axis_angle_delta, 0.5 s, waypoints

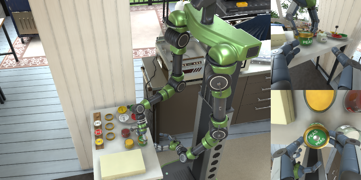R 386 -73 924, 0 -2 -100, 1 -100 2, 63, tips 0 -39 145, 12 41 146, -12 40 146. L 278 -35 899, 71 -70 0, -70 -71 0, 87, tips 0 53 145, 12 -52 146, -12 -52 146. Base. Camera 765 1059 2336, -23 -74 -63, -94 33 -5

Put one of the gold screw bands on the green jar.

right position: -0.2 -0.1 -0.4; rotation: 0.01 -0.01 -1.00 52.6; gripper: 4.8; thumb: 0.0 3.1 -0.8; index: 0.0 -2.7 -0.5; middle: 0.0 -2.7 -0.5
left position: 0.0 -0.1 0.0; rotation: -0.19 0.37 -0.91 0.3; gripper: 8.8; thumb: 0.0 0.0 0.0; index: 0.0 0.0 0.0; middle: 0.0 0.0 0.0
base: 0.0 0.0 0.0
